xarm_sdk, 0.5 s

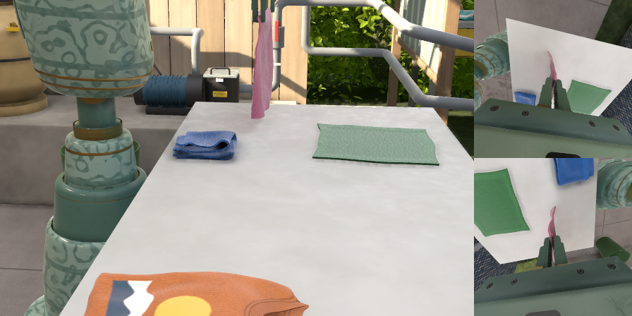R 407 -107 1090, 4 10 -99, -98 21 -1, 7. L 466 116 1087, -2 -10 -99, 98 -22 0, 6. Base. Camera 189 -1631 1269, 10 94 -33, 99 -11 0
right.set_servo_cartesian([407.4, -106.6, 1089.8, -179.2, 6.3, -102.2])
right.set_gripper_position(51)
left.set_servo_cartesian([465.9, 115.8, 1086.6, 179.9, 6.1, 77.2])
left.set_gripper_position(50)
base.move(0.0, 0.0, 0.0)

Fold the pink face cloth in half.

right.set_servo_cartesian([425.4, -111.9, 1068.1, -178.4, 6.2, -102.3])
right.set_gripper_position(59)
left.set_servo_cartesian([484.2, 112.8, 1064.5, 179.4, 6.0, 77.1])
left.set_gripper_position(59)
